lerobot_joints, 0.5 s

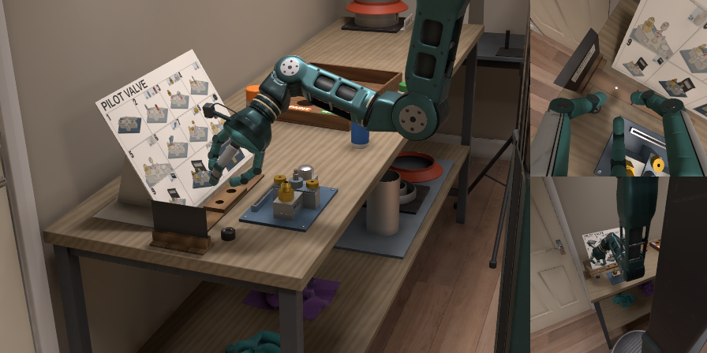R joints 18 0 106 48 -81 77, 501 -29 973, 54 -3 -84, -20 -97 -9, 42, tips 0 -29 152, 25 15 153, -26 15 152. Torso joints 829. Base. Camera 125 1449 1636, 17 -90 -40, -98 -18 -3
{"j1.pos": 17.6, "j2.pos": 0.1, "j3.pos": 106.0, "j4.pos": 48.2, "j5.pos": -80.9, "j6.pos": 76.7, "grip.pos": 29, "thumb_x.pos": 0.0, "thumb_y.pos": -29.4, "thumb_z.pos": 152.1, "index_x.pos": 25.4, "index_y.pos": 14.7, "index_z.pos": 152.7, "middle_x.pos": -25.7, "middle_y.pos": 14.8, "middle_z.pos": 152.4, "t1.pos": 829.3, "forward.pos": 0.0, "left.pos": 0.0, "turn_left.pos": 0.0}

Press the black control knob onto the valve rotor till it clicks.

{"j1.pos": 11.9, "j2.pos": -2.5, "j3.pos": 98.5, "j4.pos": 49.1, "j5.pos": -75.2, "j6.pos": 69.0, "grip.pos": 29, "thumb_x.pos": 0.0, "thumb_y.pos": -29.5, "thumb_z.pos": 152.1, "index_x.pos": 25.5, "index_y.pos": 14.6, "index_z.pos": 152.6, "middle_x.pos": -25.6, "middle_y.pos": 15.1, "middle_z.pos": 152.4, "t1.pos": 829.4, "forward.pos": 0.0, "left.pos": 0.0, "turn_left.pos": 0.0}
